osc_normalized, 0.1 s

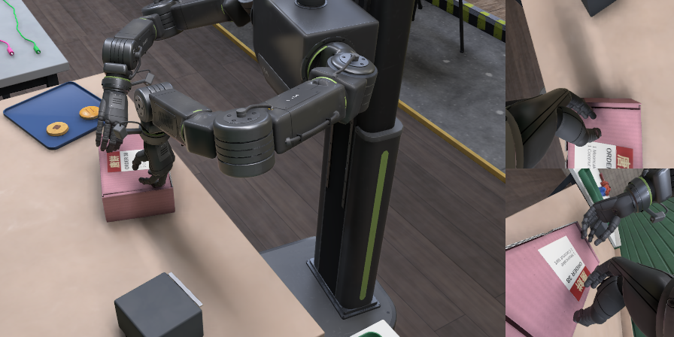R 491 -93 101, 34 -2 -94, 15 99 3, 40, tips 10 6 105, 18 55 104, 3 64 105, -11 65 103, -23 66 92. L 461 37 104, 38 -60 -70, 38 -59 71, 23, tips 13 -26 105, 18 -55 106, 2 -69 108, -10 -53 102, -23 -54 92. Base. Camera 657 1143 986, -30 -72 -62, -93 38 0

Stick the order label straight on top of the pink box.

[-0.025, -0.131, 0.061, 0.000, 0.000, 0.000, 0.08, 0.000, 0.000, 0.000, 0.001, 0.010, -0.001, 0.000, 0.000, 0.000, 0.000, 0.000, 0.000, 0.000, 0.000, 0.000, 0.011, 0.101, 0.067, 0.000, 0.000, 0.000, 0.47, 0.000, 0.000, 0.000, 0.000, 0.000, 0.000, 0.005, 0.062, 0.001, 0.000, 0.000, 0.000, 0.000, 0.000, 0.000, 0.000, 0.000, 0.000]
